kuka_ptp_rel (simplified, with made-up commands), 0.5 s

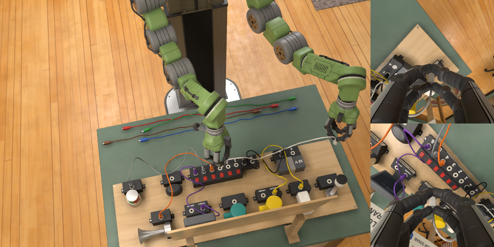R joints -14 28 41 58 118 146 -1, 649 -70 204, 26 0 -96, -69 70 -19, 0, tips 18 -4 145, 18 5 146, -18 8 146, -18 -7 146. L joints 18 28 47 47 132 140 -24, 648 360 202, 25 -1 -97, 68 72 16, 0, tips 18 3 145, 18 -5 147, -18 -9 147, -18 6 147. Torso joints 686. Base. Camera 1218 -197 1496, -49 3 -87, 19 98 -8

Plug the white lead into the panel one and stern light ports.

R: PTP_REL {A1 -2.09, A2 -3.63, A3 -10.77, A4 17.68, A5 19.21, A6 -15.99, A7 32.20}
R: GRIP(0.3)
L: PTP_REL {A1 4.16, A2 -6.03, A3 -6.11, A4 14.58, A5 20.07, A6 -6.96, A7 21.70}
